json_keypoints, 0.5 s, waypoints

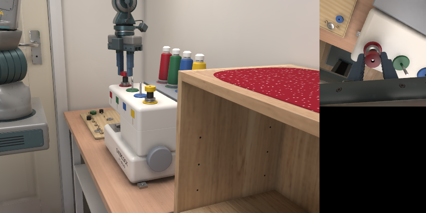R 430 -81 972, 0 0 -100, 52 -85 0, 29. Camera 114 -1116 1160, 38 88 -27, 92 -39 2
{"arm": {"points": [429.2, -80.2, 1091.7, 416.8, -59.8, 971.6, 442.3, -101.3, 971.8]}}

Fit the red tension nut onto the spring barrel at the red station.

{"arm": {"points": [428.5, -79.8, 1090.5, 434.0, -71.6, 970.5, 423.5, -89.3, 970.6]}}
